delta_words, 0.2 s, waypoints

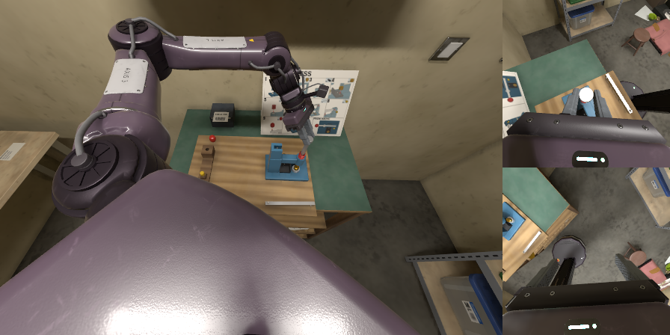R 460 262 17, 0 100 0, 77 0 -64, 110. L 194 441 375, 50 80 -32, -54 0 -84, 27. Base. Head 40 59. Camera 685, 0 86 51, 100 0 0

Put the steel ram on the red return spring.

R right 0 tipaway 0 L down 25 away 1 tipaway 0 close 6 B500500500
